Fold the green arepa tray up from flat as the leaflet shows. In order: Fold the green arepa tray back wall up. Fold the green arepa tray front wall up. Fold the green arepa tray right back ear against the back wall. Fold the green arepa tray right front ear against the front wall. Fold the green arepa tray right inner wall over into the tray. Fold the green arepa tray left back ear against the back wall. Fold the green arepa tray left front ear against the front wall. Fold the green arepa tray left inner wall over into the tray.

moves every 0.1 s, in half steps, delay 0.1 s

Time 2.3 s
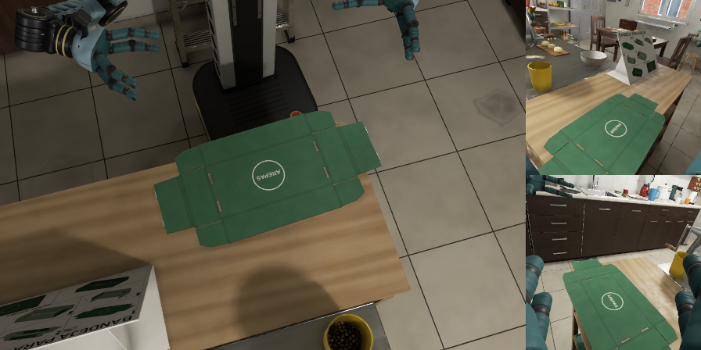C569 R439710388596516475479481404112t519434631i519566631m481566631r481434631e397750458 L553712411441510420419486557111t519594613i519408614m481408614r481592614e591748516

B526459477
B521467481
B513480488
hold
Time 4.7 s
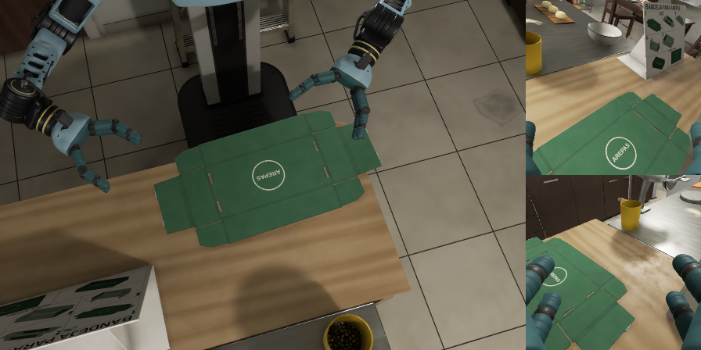C569 R431729344584533456453501412096t519444631i519557631m481557631r481443631e377746437 L532727370450530419414475544111t519577624i519426625m481426625r481574625e580748479

R589570427527526511500t500505500i500495500m500495500r500505500 L498556460528480498500t500497502i500501501m500501501r500499501e472518451
R595572436527528511500t500505500i500495500m500495500r500504500 L498556462528478496500t500491505i500504503m500504503r500496503
R603570444527530513500t500505500i500495500m500495500r500505500e532498428 L499556464528478496500t500494503i500505503m500505503r500495503
R607572456529530512500t500505500i500495500m500495500r500505500e553512428 L499558465528476496500t500491503i500510503m500510503r500490503
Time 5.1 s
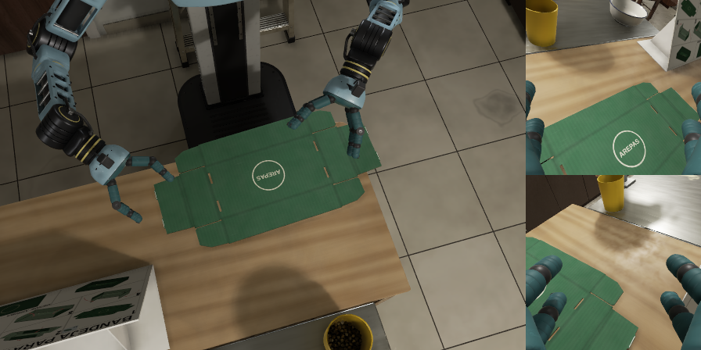C569 R446742330574545451440512421084t519451631i519551631m481551631r481449631e377743426 L532738363460544420409470529111t519569629i519429629m481429629r481571629e576751471

R610568467529530512500t500505500i500495500m500495500r500505500e570520431 L500560469530476498500t500496501i500508503m500508503r500492503
R608566478529530512500t500505496i500495500m500495500r500505500e581526439 L500560469530476498500t500487505i500520506m500520506r500480506
R602562489529530512500t500504495i500495498m500495498r500505498 L498558472530476498500t500494500i500505500m500505500r500495500
R598558500531528512500t500505491i500495495m500495495r500505496 L497558474530476498500t500491499i500507498m500507498r500493498
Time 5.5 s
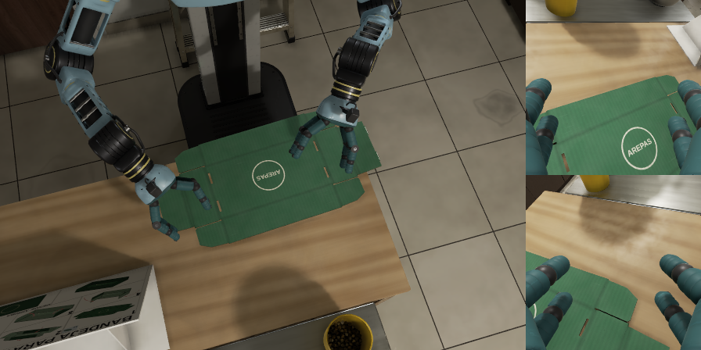C569 R464754324562559448427520435072t519458629i519546631m481546631r481454631e387745414 L532748357472559424406468510099t519559633i519444634m481444634r481556634e571753463

R590554512529528512500t500504493i500494491m500494491r500506491 L497556476530478496500t500499500i500501500m500501500r500499500
R582550520529528512500t500505492i500495491m500495491r500505491 L496554478530478496500t500489501i500518501m500518501r500483501
R570546524527526511500t500504495i500495492m500495492r500505492 L494548483528480496500t500497499i500502499m500502499r500498499e481490455
R562538526524524509500t500507494i500494493m500494493r500505493 L495544487526480499500t500493499i500505498m500505498r500495498e494484458
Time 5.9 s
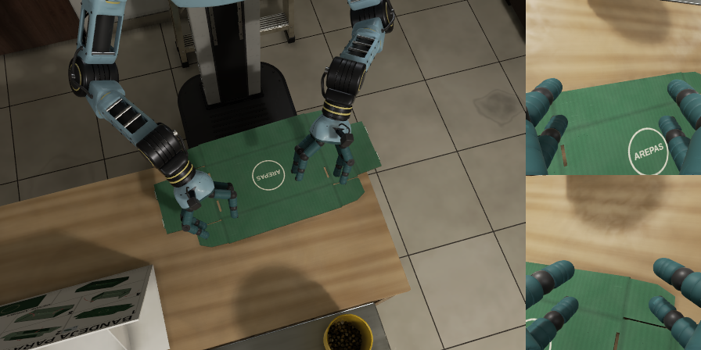C569 R479764326549572451416525452058t519464619i519538622m481538622r481462623e402749407 L532759352482572433405469492081t519550633i519453634m481453634r481548634e566753455

R550532526522522508500t500507494i500494494m500494494r500506494 L496538489522482498500t500493499i500504498m500504498r500496498e507478462
R542528526520520508500i500493494m500493494r500506494 L496534493520484498500t500490500i500508499m500508499r500492499e511476463
R533522524518516507500t500502499i500496497m500496497e536496485 L495528495516486499500t500499500i500502500m500502500r500498500e508478468
R527520523516514507500t500505498i500493498m500493498r500507498e523490483 L495522497514488499500t500491499i500514499m500514499r500486499e503482473
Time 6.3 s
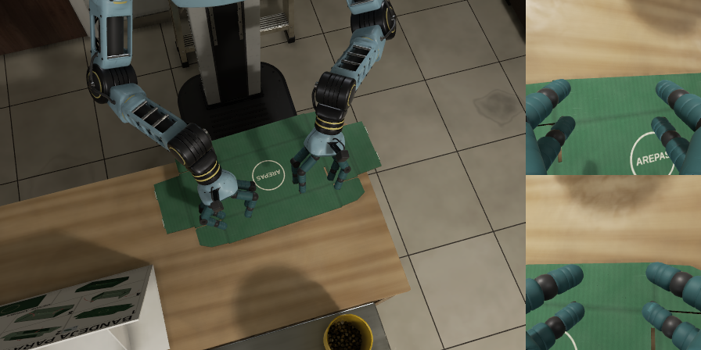C569 R487770330540580455409526467043t519471613i519531615m481531615r481469615e412750405 L531766350490580441406473478067t519542632i519458631m481458631r481543631e566750448

Rt500501500i500500499m500500499r500501500 L498514498t500496500i500504500m500504500r500496500
Rt500503498i500495498m500495498r500506498
R501500504t500498500i500501498m500501498r500500498 L498500502502500500500
L498498502r500501500
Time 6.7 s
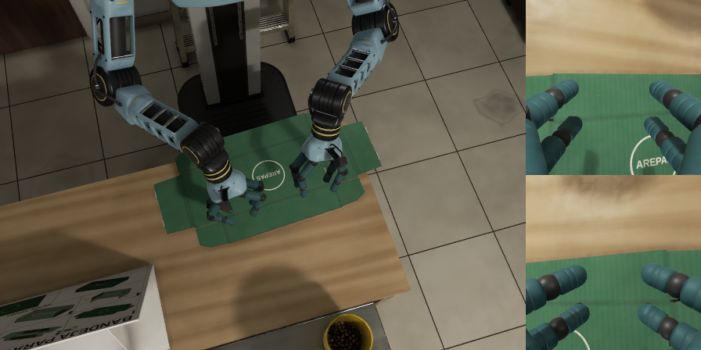C569 R490773332535584458407526473037t519474612i519527613m481527613r481473614e415749403 L531768350493583445407474473058t519538632i519463631m481463631r481537631e566748445

hold
hold
R500498502
hold
R501496504
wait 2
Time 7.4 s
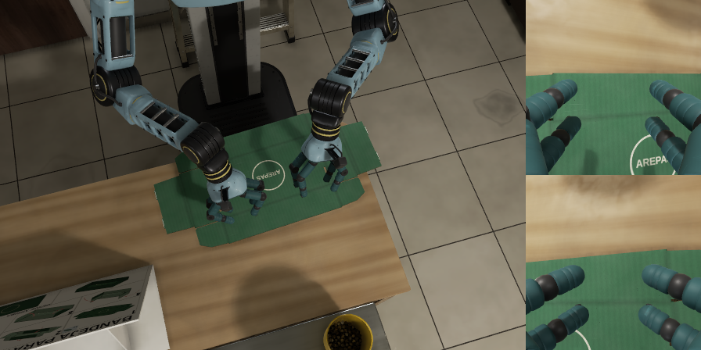C569 R490773332536584458407526472040t519472612i519528612m481528612r481472612e415749403 L531768350493584446407474473059t519538632i519462631m481462631r481538631e566747445

hold
R510514471e507480474 L510512471e510480480
R521528441e525470460 L523526440e505470462
R527536421 L531536420
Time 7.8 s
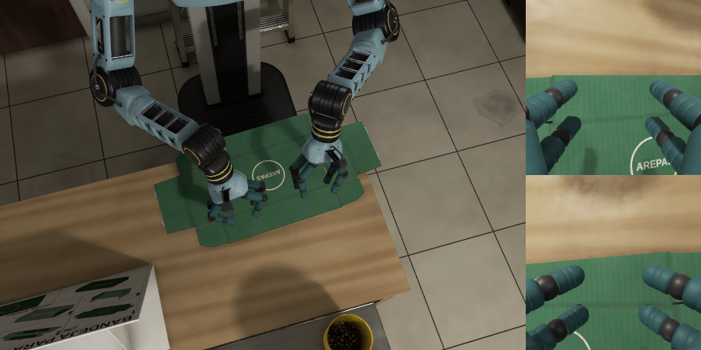C569 R491774330536584458407526472040t519472612i519528612m481528612r481472612e415749402 L531769347493584446407475473059t519538632i519462631m481462631r481538631e567747444

R527538423 L531538422
R522534436 L524534438
R515530452 L519530453
R510526469 L510526469
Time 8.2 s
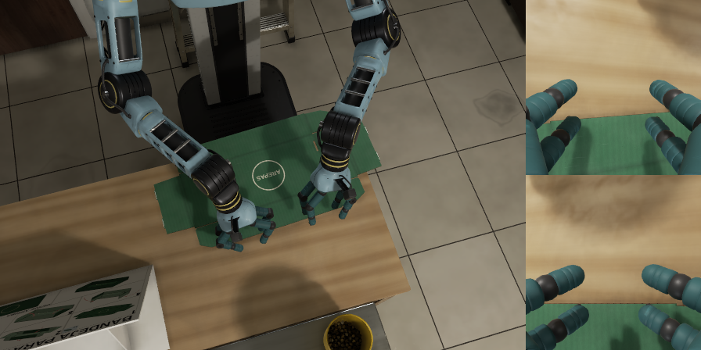C569 R496780317536584459407526472040t519472612i519528612m481528612r481472612e422743396 L536776334493584446407474473059t519538632i519462631m481462631r481538631e565742437

R505526483 L507526482
R503526493 L503524493
R500522498 L502522500
L500514502
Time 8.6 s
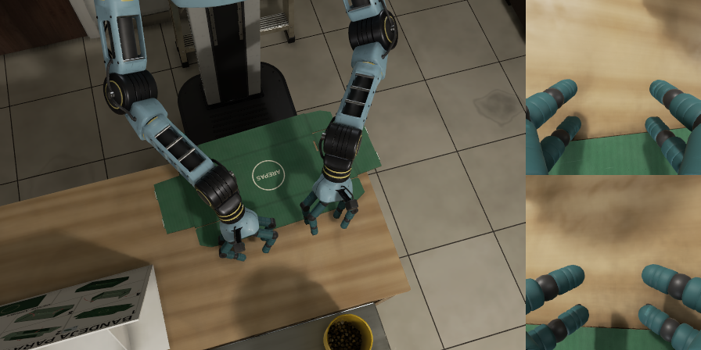C569 R497785314536584459407526472040t519472612i519528612m481528612r481472612e426742394 L537781331493584446407474473059t519538632i519462631m481462631r481538631e563741434

R498506502
Rm500501501
hold
hold
R500502510502494502500m500502502 L496502509500504502500m500499500
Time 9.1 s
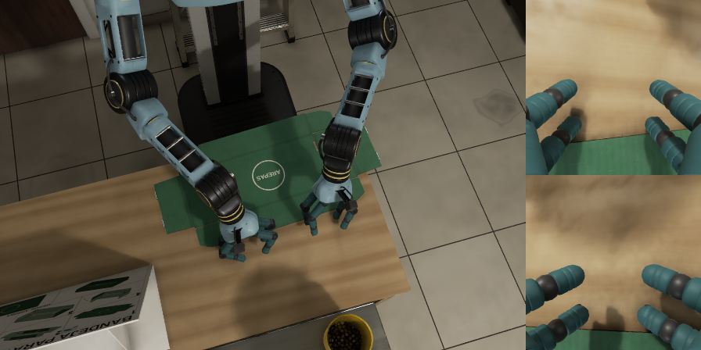C569 R497786314536584458407525472040t519472612i519528612m481527611r481472612e426742394 L537782331493584445407475473059t519538632i519462631m481463631r481538631e563741435

R500502518505486503500m500503502 L493502518502508500500
R495502526505476505500 L491502524502512500500
R491502528505468505500 L489500525504516499500
R490502531506462507500m500504502 L486500523504518499500
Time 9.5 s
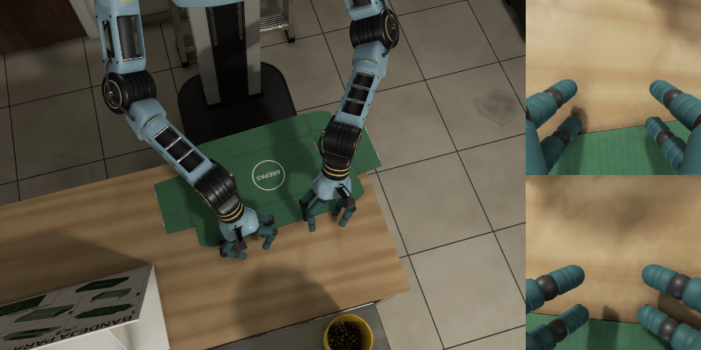C569 R496786316537585463410524464040t519472612i519528612m481527612r481472612e425742394 L536782334491584446406475477059t519538632i519462631m481463631r481538631e564742436

R490502533507456507500 L486500519504522499500
R488504531507454507500m500504502 L487502517502522498500
R488504531506454507500m500504502e496492493 L487502515502524498500
R488504531506452509500e499492494 L487502517504524499500
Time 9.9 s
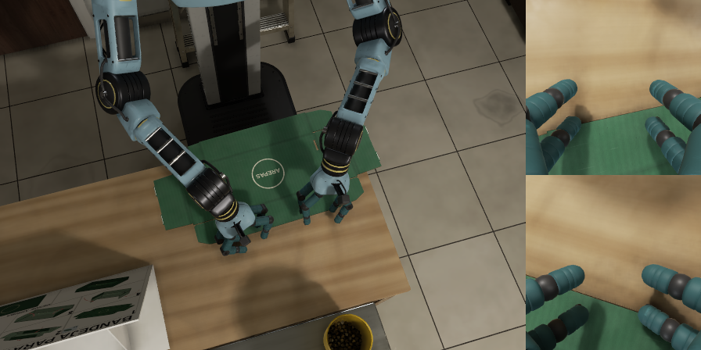C569 R495786321541588476420521444040t519472612i519528612m481528612r481472612e423740393 L534782337485585449403477489059t519538632i519462631m481462631r481538631e566742437

R488506531504452511500m500504502 L489502517504522499500m500499500
R488506531502452512500m500503502 L491502518504522499500
R486506531502452512500 L491502518504522499500
R486506531502452510500 L492502520502522500500
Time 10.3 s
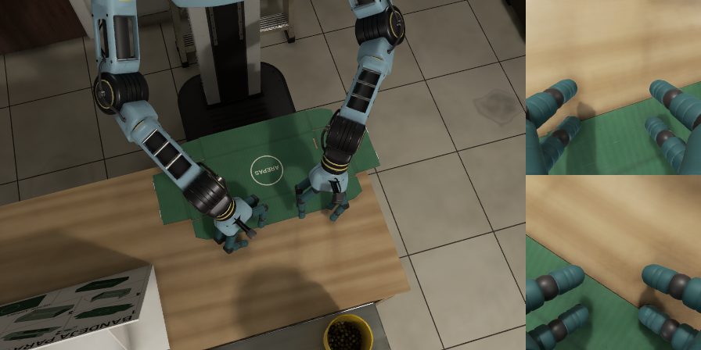C569 R493787326539591488438517424040t519472612i519528612m481528612r481472612e422739392 L532782339480586453402478502059t519538632i519462631m481462631r481538631e567741437

R486506531504452511500 L492502520502522498500
R488506529504452511500 L492502522500522498500m500499500
R488506529507452513500 L494502522500520498500
R487504527507452515500m500503502 L494502522498520498500e504506511
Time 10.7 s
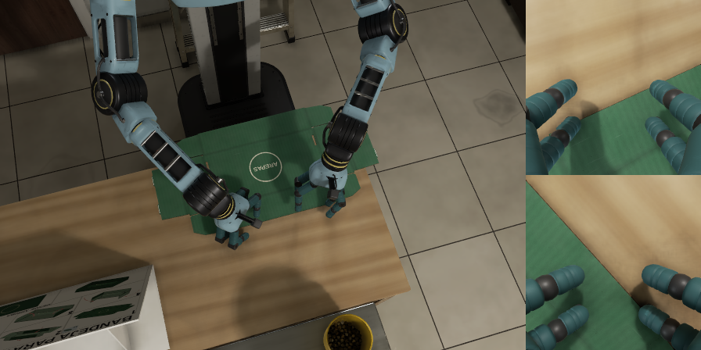C569 R491788331534594500460514409040t519472612i519528612m481528612r481472612e422737390 L531782343475587457403480514059t519538632i519462631m481462631r481538631e569741438

R487504527509454514500 L495502524498520498500
R487504527509454514500 L495502524497520496500
R485504528511454514500 L495502524497522496500
R485502526511454514500 L493502524497522496500t500500499
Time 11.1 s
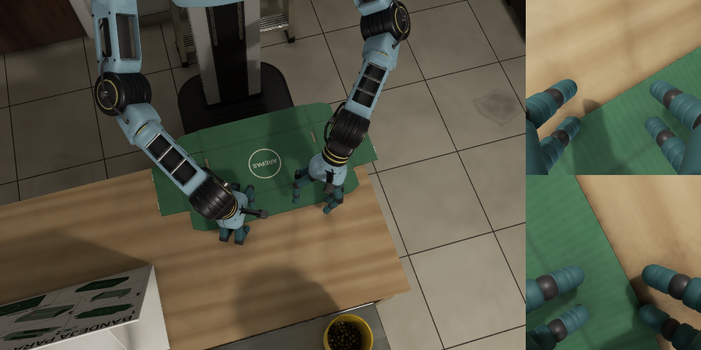C569 R489788336524596512485516402040t519472612i519528612m481529613r481472612e425733388 L530782346472586458405482526059t519538632i519462631m481462631r481538631e571742441

R483502526513456514500 L493500526498522498500
R482502524513458512500 L495500526498522498500
R482500524513460512500 L495500526498524498500
R484500522512462510500m500502501 L497500523498524498500
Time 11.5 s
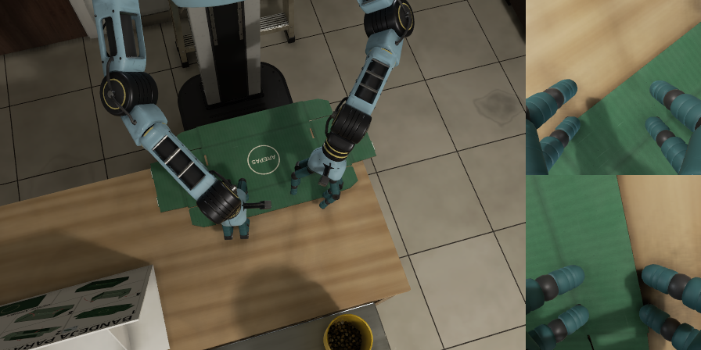C569 R486788339512597522509521403040t519472612i519528612m481529613r481472612e429730386 L529783350468586461409484539059t519538631i519462631m481461631r481538631e573742443

R486500519510468508500 L496500521500522500500m500501500
R489500517509474506500 L498500519500520500500
R491500514507478505500 L497500517502518500500
R494500511505486503500m500501501
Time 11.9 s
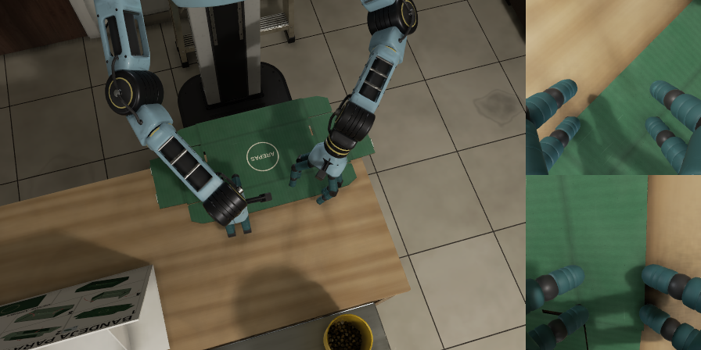C569 R484788342503596529525527407040t519472612i519528612m481529613r481472612e433727385 L528783354464586465415485550059t519538631i519462631m481462631r481538631e575741445

R496500509 L499498506502506502500
R497500507502496502500 L498494502
R499500504500498502500 L500488500t500496501i500504500r500496500
R500498500501500504500m500501500 L500476498t500493500i500510499m500511500r500490499
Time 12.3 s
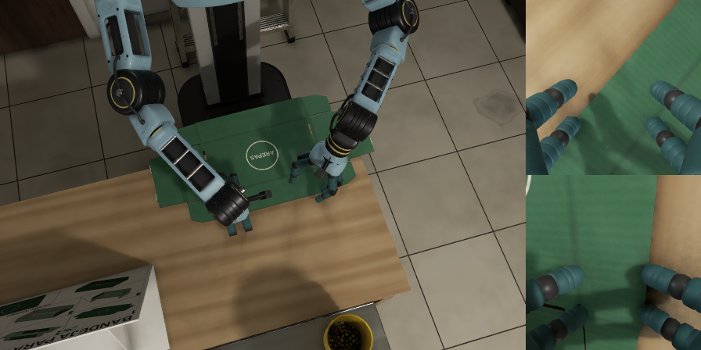C569 R483788343500595530530529409040t519472612i519528612m481529613r481472612e434727385 L528782355462586467417484553059t519538631i519462631m481462631r481538631e576741445

R500498498499500506500 L500466498t500485498i500522496m500523497r500478496
R501498494498500509500 L497470507498504498500t500496500i500504500m500504500r500496500
R503498493496500511500m500501500 L496480519497508495500t500496500i500505500m500504500r500495500
R503498495m500500499 L489490547491516486500t500502501i500495501m500496501r500505501
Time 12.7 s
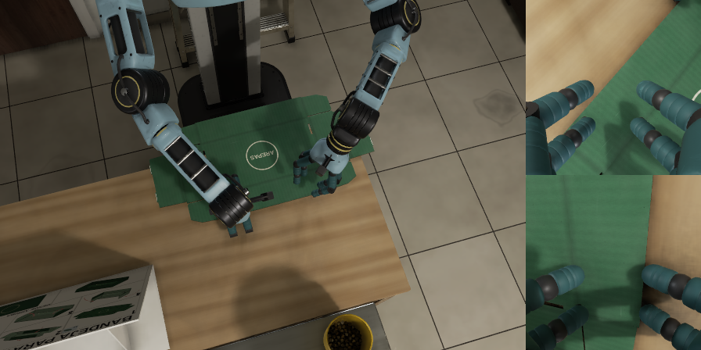C569 R484788342496595529529529409040t519472612i519528612m481529613r481472612e437725385 L528778355462586467418484554036t519527631i519475630m481474630r481525630e576740444

L485496575487524478500
L480500594485530475500e531504553
L476500601484534473500e532502555
L474502603486534470500m500499500e529500551
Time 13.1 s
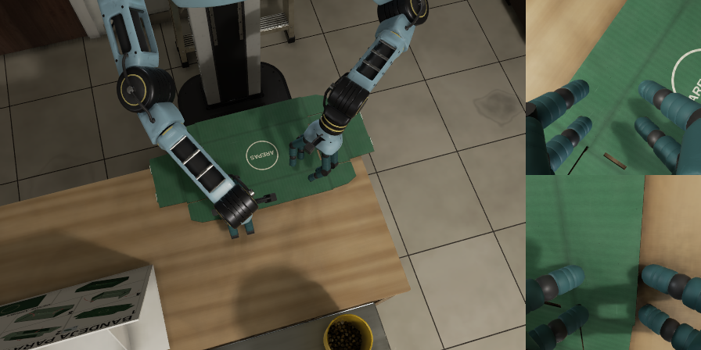C569 R484788341493596529528529408040t519472612i519528612m481528612r481472612e440723385 L526777367468588465425499566040t519528631i519472631m481472631r481528631e581740450

L472502604486534470500
L467504601488532472500
L462504593490532473500
L456504583491530475500
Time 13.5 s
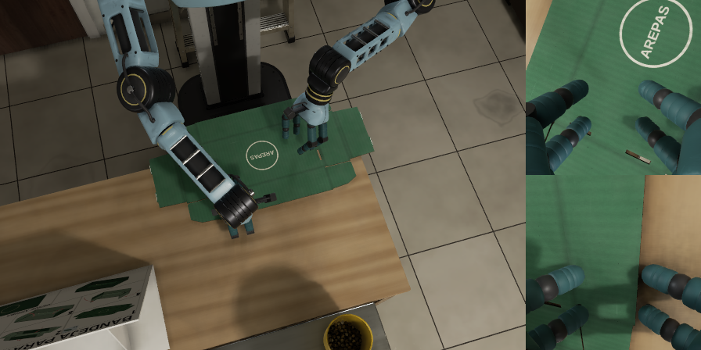C569 R484788341493596529528529408040t519472612i519528612m481528612r481472612e440723385 L521778384476590463440517578040t519528631i519472631m481472631r481528631e586739459

L450506575493528475500
L443508569493526477500
L441508563494522479500
L451506549495518485500
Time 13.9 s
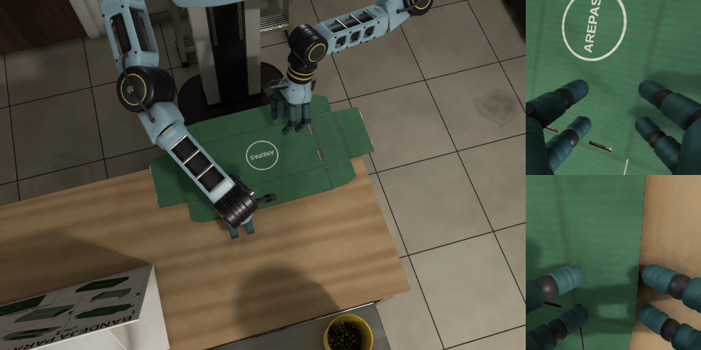C569 R484788341493596529528529408040t519472612i519528612m481528612r481472612e440723385 L513779396483591461457529586040t519528631i519472631m481472631r481528631e585740460

L464504534496512489500
L479502519
hold
hold
